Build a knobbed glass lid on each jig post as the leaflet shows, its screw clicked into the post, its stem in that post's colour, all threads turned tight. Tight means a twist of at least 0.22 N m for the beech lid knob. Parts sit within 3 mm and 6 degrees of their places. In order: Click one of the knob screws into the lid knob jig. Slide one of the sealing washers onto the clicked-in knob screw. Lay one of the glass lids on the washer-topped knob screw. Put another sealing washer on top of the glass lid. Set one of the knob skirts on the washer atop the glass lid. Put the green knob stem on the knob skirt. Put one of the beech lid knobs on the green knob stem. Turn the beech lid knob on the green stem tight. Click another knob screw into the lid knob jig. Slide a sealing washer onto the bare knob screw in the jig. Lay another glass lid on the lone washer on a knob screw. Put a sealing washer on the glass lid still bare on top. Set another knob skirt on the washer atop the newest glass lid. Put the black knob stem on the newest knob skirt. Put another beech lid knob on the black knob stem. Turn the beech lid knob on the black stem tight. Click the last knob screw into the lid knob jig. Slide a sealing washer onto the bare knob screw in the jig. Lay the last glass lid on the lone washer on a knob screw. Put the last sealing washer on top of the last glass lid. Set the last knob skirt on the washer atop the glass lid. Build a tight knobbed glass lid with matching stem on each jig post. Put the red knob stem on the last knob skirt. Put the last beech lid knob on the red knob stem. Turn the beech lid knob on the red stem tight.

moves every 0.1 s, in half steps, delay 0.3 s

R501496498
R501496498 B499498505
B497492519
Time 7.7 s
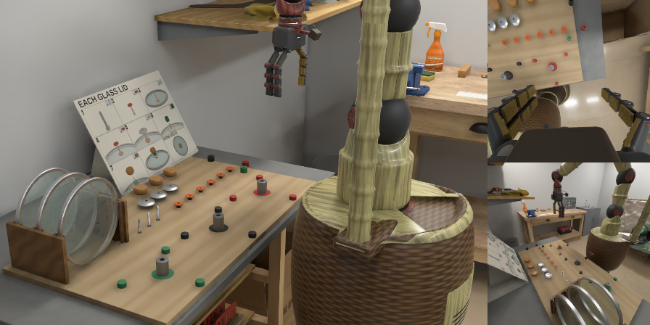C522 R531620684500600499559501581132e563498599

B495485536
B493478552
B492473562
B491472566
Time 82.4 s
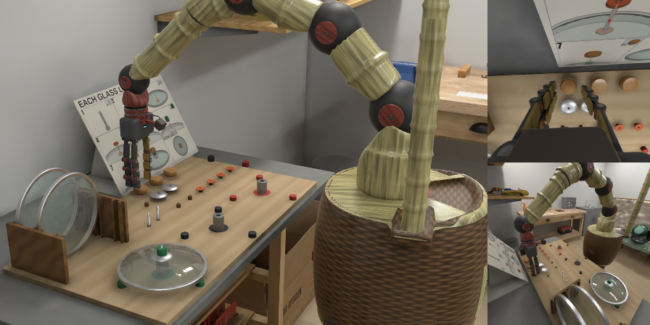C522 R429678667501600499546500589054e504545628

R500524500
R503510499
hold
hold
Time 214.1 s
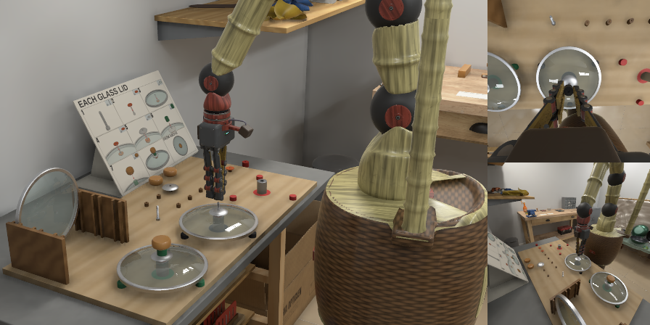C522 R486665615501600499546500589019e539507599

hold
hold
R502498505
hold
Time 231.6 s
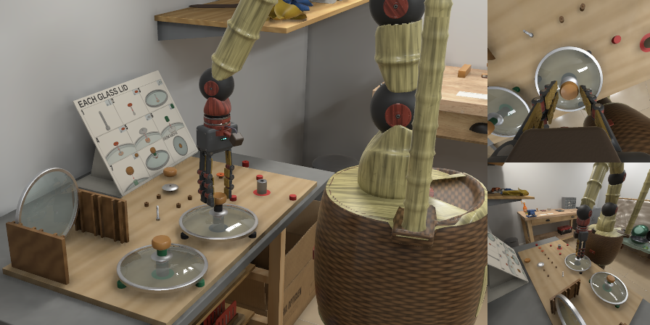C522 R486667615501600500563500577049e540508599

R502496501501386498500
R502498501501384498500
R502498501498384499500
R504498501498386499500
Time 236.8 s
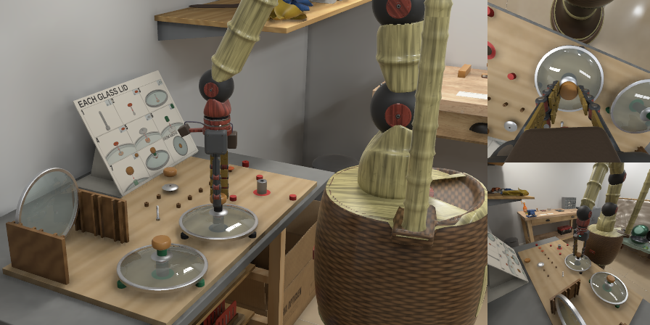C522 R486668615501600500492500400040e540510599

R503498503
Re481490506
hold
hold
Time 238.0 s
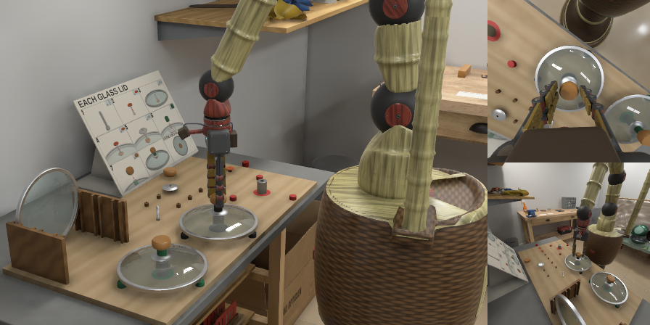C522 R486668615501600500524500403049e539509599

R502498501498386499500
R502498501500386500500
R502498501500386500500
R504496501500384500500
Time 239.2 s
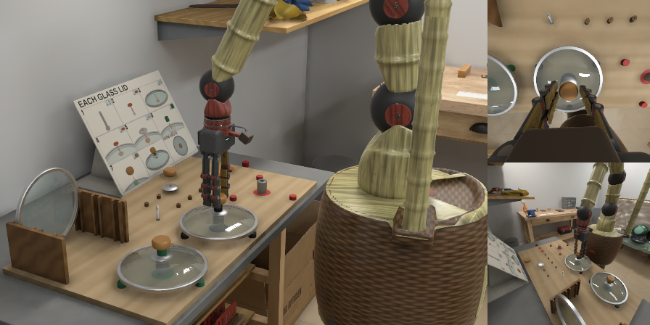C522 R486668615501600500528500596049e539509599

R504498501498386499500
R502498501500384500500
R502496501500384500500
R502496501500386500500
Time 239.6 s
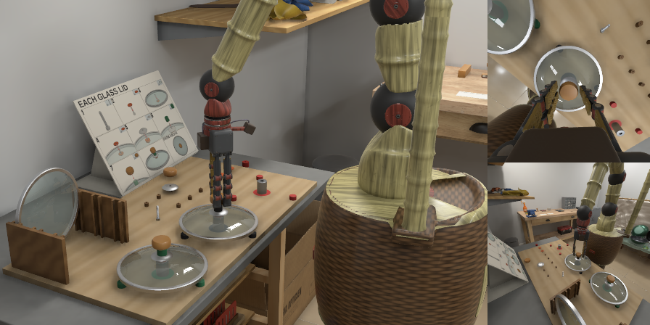C522 R486667615501600500456500590049e539509599

R502498501500386500500
R504498501500386500500
R504498501500384500500
R502496501500384500500
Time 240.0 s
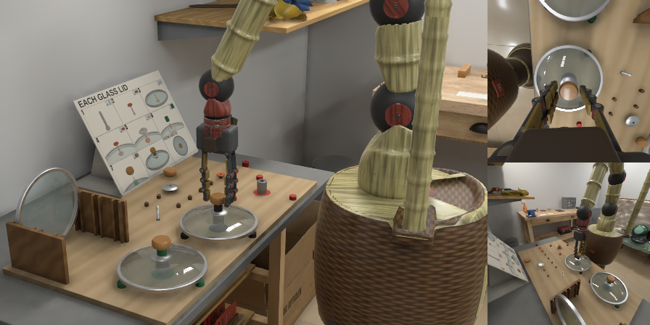C522 R486667615501600500404501528049e539509599

R502496501498386499500
R502496501498394499500
R504498501500432500500
R504498501500474500500
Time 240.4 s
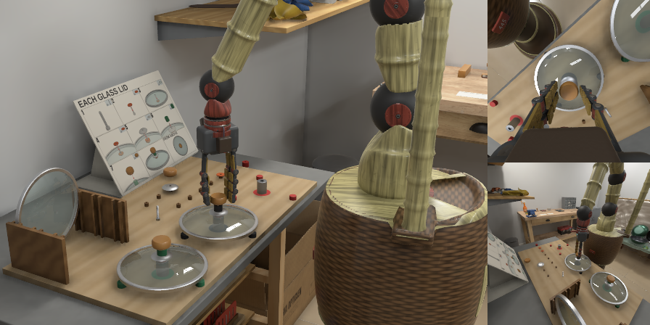C522 R486668615501600500415501447049e539509599

hold
R501496503499500502486
hold
R502498501
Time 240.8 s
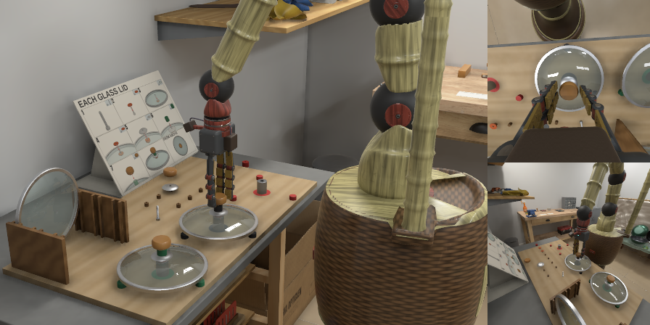C522 R486668615501600500452501412049e539509599

hold
hold
hold
hold
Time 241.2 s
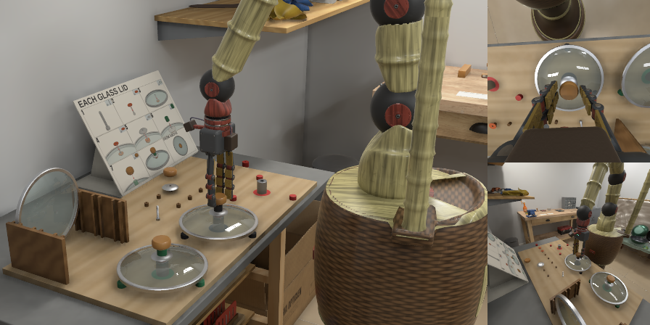C522 R486667615501600500452500412049e539509599

hold
R504496501500500500493
R504496501500500500504
R504498501500502500500
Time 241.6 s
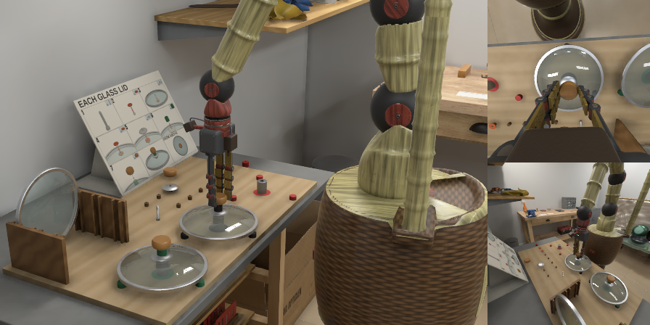C522 R486668615501600500452500412040e539509599

R504498501500508500500
R504498501500520500500
R504498501500556500500
R504498501500592500500
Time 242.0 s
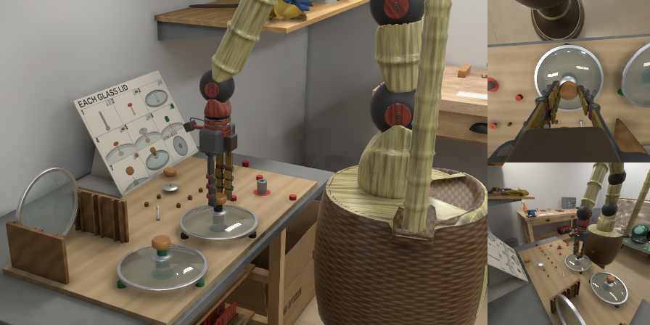C522 R486668615500600500451500413040e539509599

R504498501500610500500
R502498501500614500500
R502498501500614500500
R502498501500614500500
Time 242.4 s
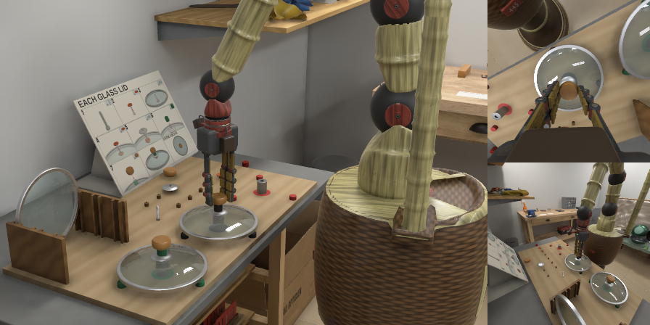C522 R486668615500600500417500445040e539509599

R502498501500614500500
R502498501500614500500
R502498501499614502500
R502498501501614503500
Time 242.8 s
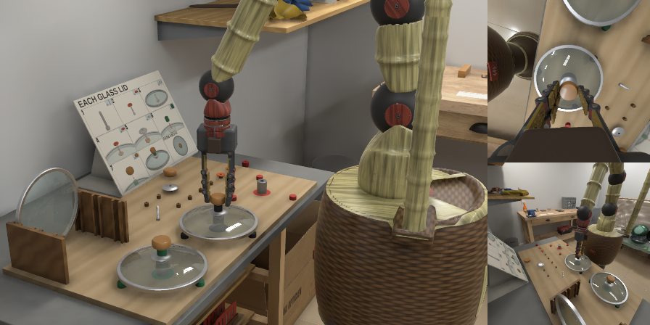C522 R486668615501600500403501524040e539509599

R502498501502614501500
R502498501500614500500
R502498501500614500500
R502498501501614503500
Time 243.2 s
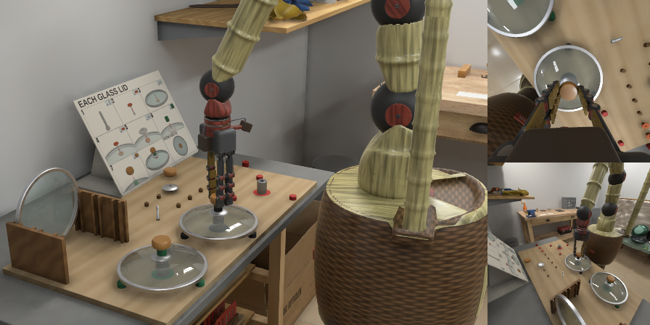C522 R486668615501600500462500592040e539510599

R502498501502614501500
R502498501502612501500
R501498503500612500500
R501498503499614502500
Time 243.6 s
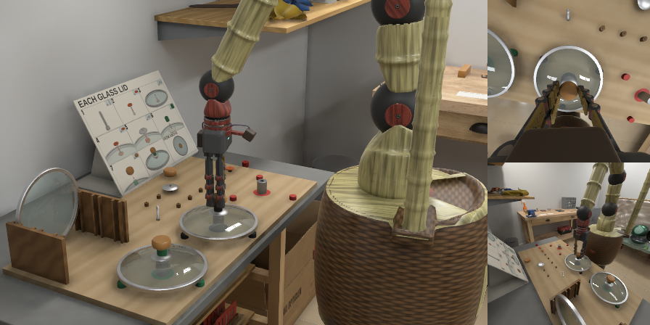C522 R486668615501600500533500595040e539510599

R501498503502614501500
R502498501502614501500
R502498501502614501500
R501498503500614500500
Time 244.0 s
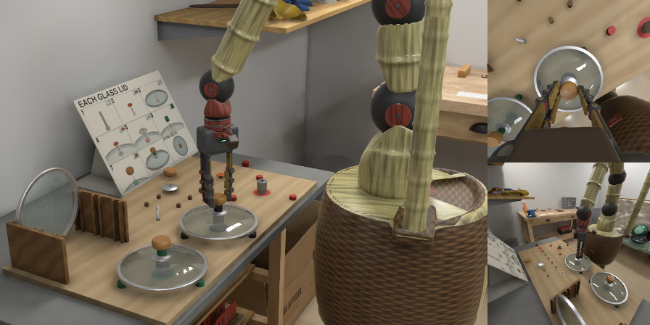C522 R486668615501600499592499540040e539510599

R501498503500614500500
R501498503502614501500
R504498501502614501500
R503498503501614503500
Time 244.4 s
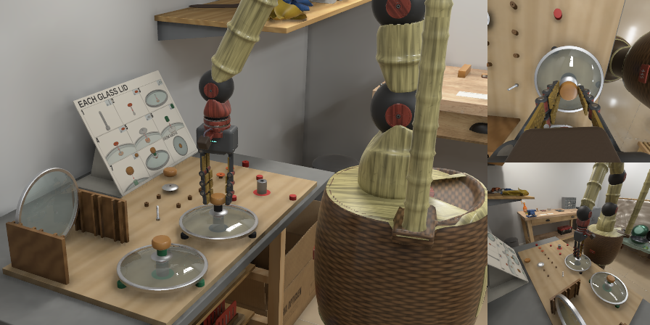C522 R486668615501600500592499460040e539510599

R503496503499614502500
R501496503500606500510
R502496501502568501509
R502496501502526501500
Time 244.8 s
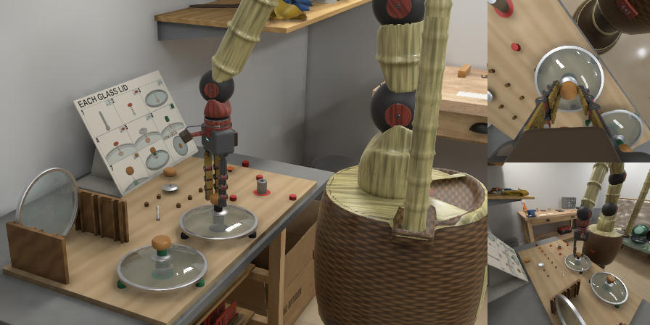C522 R486668615501600500532500405040e540510599

hold
hold
hold
hold
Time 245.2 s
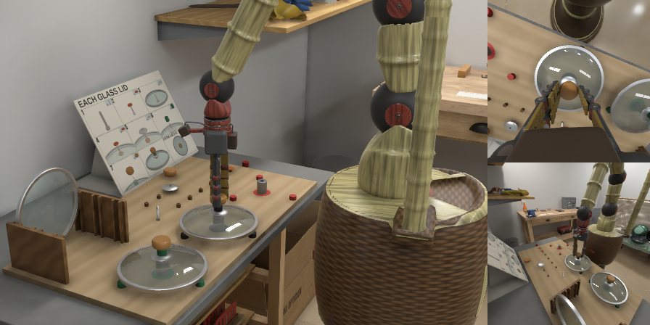C522 R486668615501600500492500400047e540510599

hold
R504498501500456500500
R504498501500412500500
R504496501498394499500
R502496501498394499500
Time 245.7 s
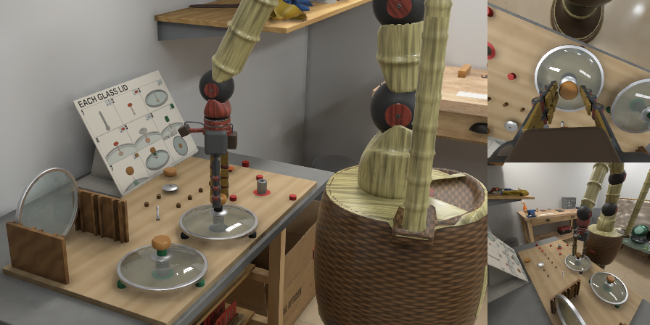C522 R486668615501600500495500400049e540510599

R501498503500392500500
R502498501500392500500
R504496501500392500500
R504496501500394500500
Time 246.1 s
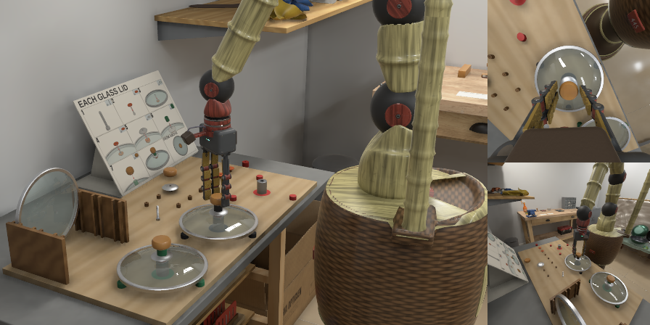C522 R486668615501600500565499424049e540510599

R504498501500394500500
R502498501498392499500
R501498503498392499500
R501496503500392500500
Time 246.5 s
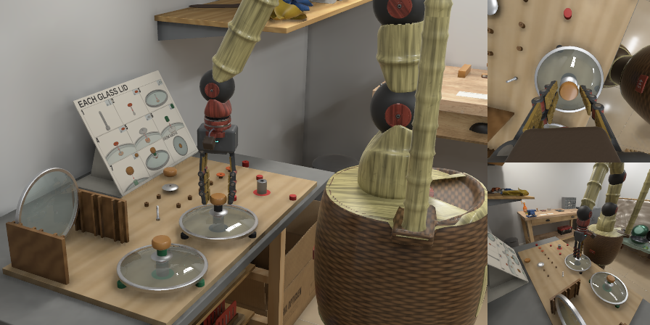C522 R486668615501600500600500492049e540510599

R502496501500394500500
R502496501500394500500
R504498501500392500500
R504498501500392500500
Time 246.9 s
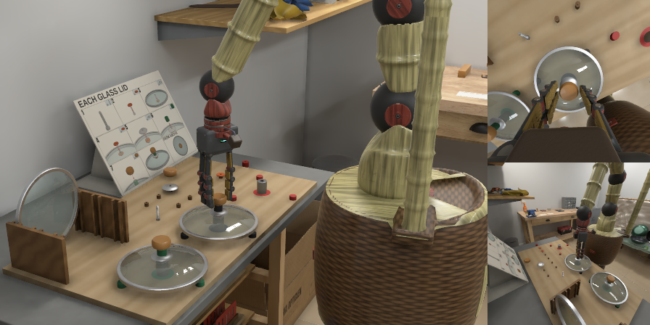C522 R486668615501600500576500565049e540510599

R502498501500392500500
R502496501500392500500
R502496501500394500500
R504496501500394500500
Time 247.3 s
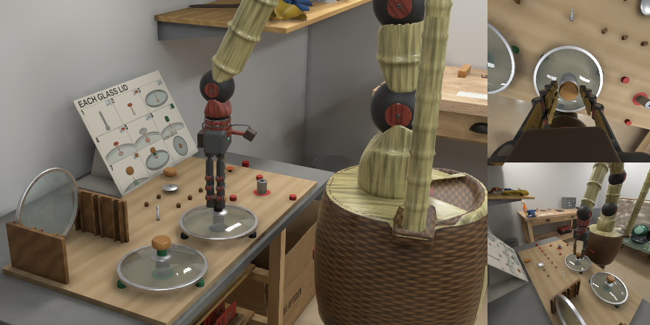C522 R486668615501600500508500600049e540510599

R504498501500392500500
R502498501500392500500
R502498501500392500500
R502498501500394500500
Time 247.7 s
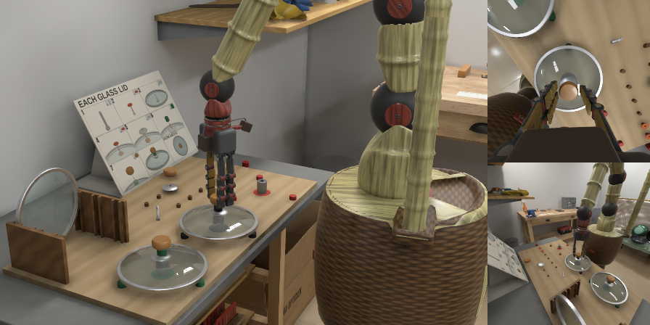C522 R486668615501600500428500569049e540510599

R502498501500394500500
R501496503500392500500
R504496501500392500500
R504496501500392500500
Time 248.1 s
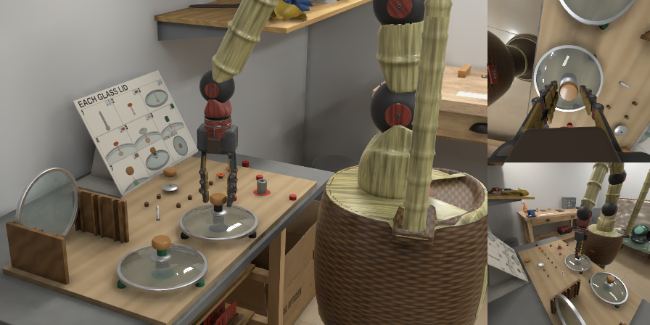C522 R486668615501600500400501509049e540510599

R504498501500392500500
R502498501500400500500
R502498501500438500500
R502496501500476500500
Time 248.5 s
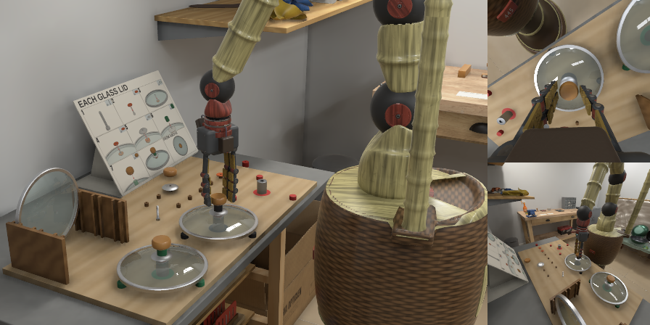C522 R486668615501600500424501435049e540510599

hold
R502496501500500500485
hold
hold
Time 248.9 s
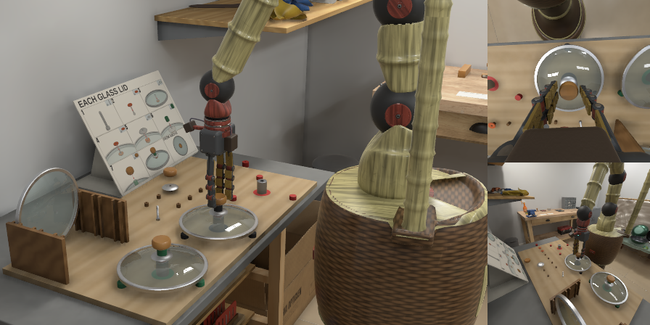C522 R486668615501600500454501411049e540510599

hold
hold
hold
hold
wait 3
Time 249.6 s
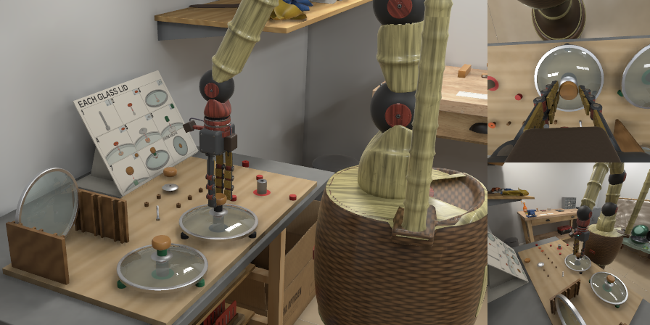C522 R486668615501600500453501412041e540510599

R504498501500500500493
R504498501500500500504
R504498501500502500500
R504500501500508500500
R504500501500522500500
R504500501500556500500
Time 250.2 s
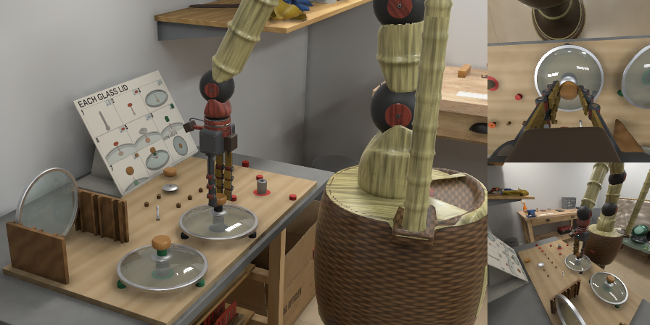C522 R486668615501600500453501412040e540510599

R502500501500592500500
R502500501500610500500
R502500501500614500500
R504500501500616500500
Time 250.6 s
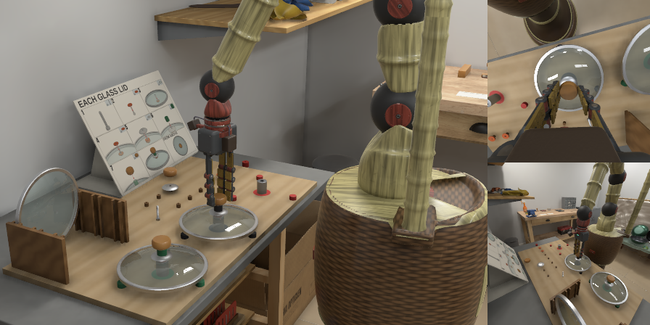C522 R486668615501600500430501428040e540510599

R502500501500616500500
R502500501500616500500
R502500501502614501500
R502500501501614503500
